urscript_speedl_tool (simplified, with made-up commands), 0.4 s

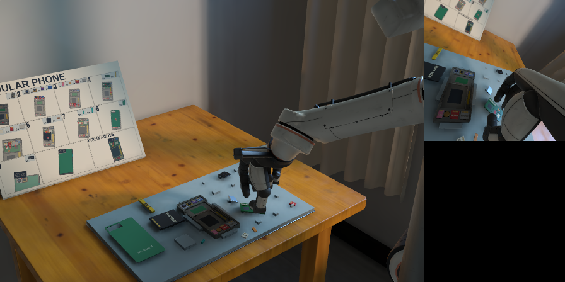R 94 712 1070, -9 100 -1, -24 -1 97, 18, tips 24 39 155, 25 94 157, 8 62 105, -14 57 94, -30 55 85. Camera 1511, 0 45 89, 100 0 0

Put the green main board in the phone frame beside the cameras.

speedl(in_tool([-0.054, 0.039, -0.008, -0.07, 0.10, 0.46]), a=5)
rq_move(222)
set_thumb([0.000, 0.000, 0.000])
set_index([0.000, 0.000, 0.000])
set_middle([0.000, 0.000, 0.000])
set_ring([0.000, 0.000, 0.000])
set_little([0.000, 0.000, 0.000])
